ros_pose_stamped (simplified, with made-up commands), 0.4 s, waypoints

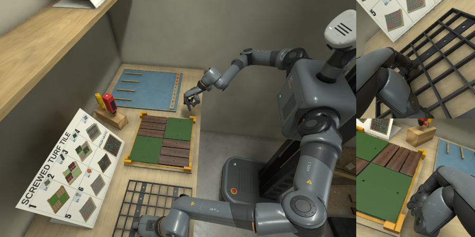R 565 -28 964, -8 35 -94, 100 4 -7, 0, tips 24 44 81, 23 47 124, 6 44 75, -13 40 67. L 600 575 885, 0 0 -100, -99 -11 0, 93, tips 17 8 123, 29 -101 125, 6 -102 124, -13 -40 67. Base. Camera 465 672 1726, 15 -62 -77, -97 -24 0
right_pose: {position: {x: 0.5651, y: -0.0284, z: 0.9638}, orientation: {x: -0.686, y: -0.705, z: -0.098, w: 0.151}}
right_gripper: {position: 0.0000}
right_thumb: {thumb_x: 0.0235, thumb_y: 0.0442, thumb_z: 0.0806}
right_index: {index_x: 0.0235, index_y: 0.0472, index_z: 0.1238}
right_middle: {middle_x: 0.0056, middle_y: 0.0435, middle_z: 0.0750}
right_ring: {ring_x: -0.0131, ring_y: 0.0403, ring_z: 0.0671}
left_pose: {position: {x: 0.6002, y: 0.5748, z: 0.8846}, orientation: {x: -0.746, y: 0.666, z: 0.000, w: 0.001}}
left_gripper: {position: 0.0934}
left_thumb: {thumb_x: 0.0170, thumb_y: 0.0081, thumb_z: 0.1230}
left_index: {index_x: 0.0286, index_y: -0.1014, index_z: 0.1251}
left_middle: {middle_x: 0.0056, middle_y: -0.1022, middle_z: 0.1244}
left_ring: {ring_x: -0.0131, ring_y: -0.0404, ring_z: 0.0669}
base: {forward: 0.0000, left: 0.0000, turn_left: 0.000}

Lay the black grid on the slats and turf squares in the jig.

right_pose: {position: {x: 0.5648, y: -0.0286, z: 0.9639}, orientation: {x: -0.686, y: -0.705, z: -0.098, w: 0.151}}
right_thumb: {thumb_x: 0.0235, thumb_y: 0.0444, thumb_z: 0.0807}
right_index: {index_x: 0.0235, index_y: 0.0464, index_z: 0.1239}
right_ring: {ring_x: -0.0129, ring_y: 0.0396, ring_z: 0.0672}
left_pose: {position: {x: 0.6001, y: 0.5741, z: 0.8763}, orientation: {x: -0.746, y: 0.666, z: 0.000, w: 0.001}}
left_gripper: {position: 0.0935}
left_thumb: {thumb_x: 0.0168, thumb_y: 0.0079, thumb_z: 0.1232}
left_index: {index_x: 0.0287, index_y: -0.1021, index_z: 0.1246}
left_middle: {middle_x: 0.0056, middle_y: -0.1020, middle_z: 0.1244}
left_ring: {ring_x: -0.0129, ring_y: -0.0397, ring_z: 0.0671}
